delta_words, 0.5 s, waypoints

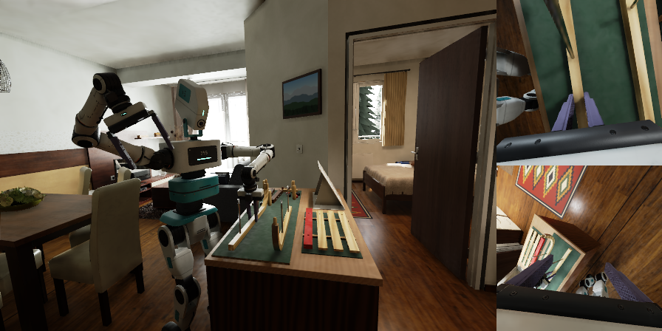R -325 58 756, 41 91 8, -90 41 -15, 128. L 5 449 1158, 5 99 13, 95 0 -32, 24. Base. Camera 504, -1 14 99, 100 5 0

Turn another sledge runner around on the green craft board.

R right 0 L right 64 up 158 near 23 cw 10 close 24
